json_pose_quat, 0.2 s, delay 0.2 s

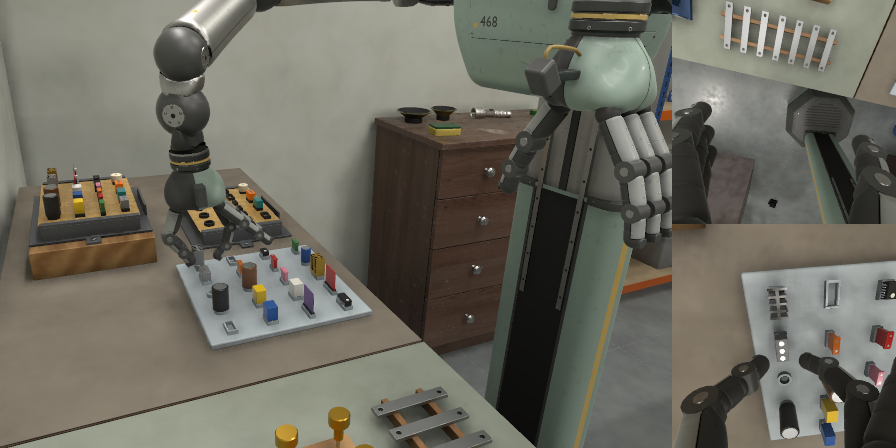R 581 -197 51, -7 1 -100, -99 14 7, 27, tips 0 -23 145, 23 103 129, 0 22 147, -23 103 129. L 400 313 272, 0 1 -100, 0 -100 -1, 126, tips 0 76 145, 23 -74 147, 0 -74 147, -23 -74 147. Base. Camera 860 598 433, -52 -77 -37, -84 55 3
{"right": {"position": [0.581, -0.197, 0.051], "rotation": [0.025, 0.654, -0.755, -0.028], "gripper": 0.027, "thumb": [0.000, -0.023, 0.145], "index": [0.023, 0.103, 0.129], "middle": [0.000, 0.022, 0.147], "ring": [-0.023, 0.103, 0.129]}, "left": {"position": [0.400, 0.313, 0.272], "rotation": [0.004, -1.000, 0.000, 0.002], "gripper": 0.126, "thumb": [0.000, 0.076, 0.145], "index": [0.023, -0.074, 0.147], "middle": [0.000, -0.074, 0.147], "ring": [-0.023, -0.074, 0.147]}, "base": [0.000, 0.000, 0.000]}

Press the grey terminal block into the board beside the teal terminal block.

{"right": {"position": [0.581, -0.198, 0.043], "rotation": [0.023, 0.654, -0.755, -0.026], "thumb": [0.000, -0.023, 0.144]}, "left": {"position": [0.399, 0.313, 0.272]}}
